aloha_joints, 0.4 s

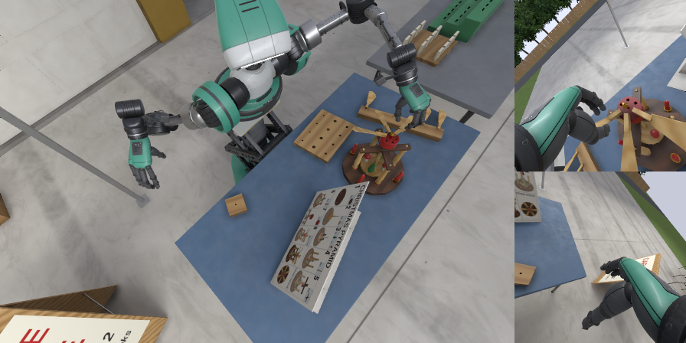R joints -52 30 130 137 -87 110 -155, 111 -509 1074, 0 0 -100, 67 -74 0, 96, tips 15 -12 123, 21 106 124, 4 106 125, -13 107 122, -28 104 102. L joints 141 55 -117 101 89 -55 38, 606 206 1034, 8 -5 -100, -98 18 -9, 27, tips 15 -26 124, 24 -69 126, 6 -68 125, -10 -41 66, -21 -39 60. Torso joints 180. Base. Camera 685 -471 1744, -41 24 -88, 70 70 -13
[2.454, 0.957, -2.049, 1.760, 1.560, -0.962, 0.660, 0.28, 0.015, -0.026, 0.124, 0.024, -0.069, 0.126, 0.006, -0.068, 0.125, -0.010, -0.041, 0.066, -0.021, -0.039, 0.060, -0.902, 0.532, 2.271, 2.386, -1.515, 1.928, -2.712, 1.00, 0.015, -0.012, 0.123, 0.021, 0.106, 0.124, 0.004, 0.106, 0.125, -0.013, 0.107, 0.122, -0.028, 0.104, 0.102, 0.180, 0.000, 0.000, 0.000]

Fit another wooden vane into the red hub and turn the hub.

[2.472, 1.092, -2.099, 1.678, 1.569, -0.997, 0.548, 0.28, 0.015, -0.026, 0.124, 0.024, -0.067, 0.125, 0.006, -0.068, 0.125, -0.010, -0.041, 0.066, -0.021, -0.039, 0.059, -0.902, 0.533, 2.272, 2.384, -1.514, 1.929, -2.711, 1.00, 0.015, -0.012, 0.123, 0.021, 0.106, 0.124, 0.004, 0.106, 0.125, -0.013, 0.107, 0.122, -0.028, 0.104, 0.102, 0.179, 0.000, 0.000, 0.000]
